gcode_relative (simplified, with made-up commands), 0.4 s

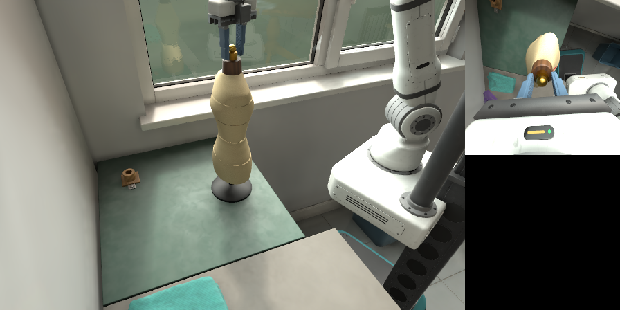R 398 392 467, 0 0 -100, 0 -100 0, 36. Base. Camera -158 886 721, 59 -53 -61, -66 -75 0

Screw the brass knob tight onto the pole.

G91 G1 X0.1 Y0.0 Z-0.4 A0.2 B0.2 C47.7 S36.5
